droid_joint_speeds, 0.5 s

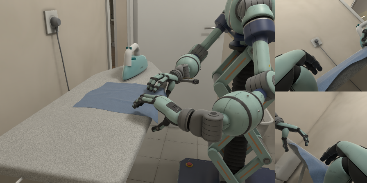R joints 40 -16 -85 69 -42 -20 80, 403 402 861, 34 66 -67, 30 60 74, 86, tips 15 -4 124, 21 98 126, 4 97 125, -12 98 122. L joints -9 42 47 61 123 -78 -91, 403 632 876, 71 -33 -62, -57 25 -78, 77, tips 15 -2 124, 21 -93 125, 4 -93 125, -12 -94 122. Torso joints 405. Camera 265 1332 1214, 22 -91 -34, -97 -24 0

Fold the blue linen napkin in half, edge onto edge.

[0.07, 0.04, -0.06, 0.13, 0.15, -0.11, -0.06, 0.23, 0.000, 0.014, 0.000, 0.000, -0.013, 0.000, 0.000, -0.016, 0.000, 0.000, -0.017, 0.000, -0.03, 0.01, 0.03, 0.05, 0.01, 0.00, 0.04, 0.36, 0.000, -0.018, 0.000, 0.000, 0.021, 0.000, 0.000, 0.017, 0.000, 0.000, 0.015, 0.000, 0.000]
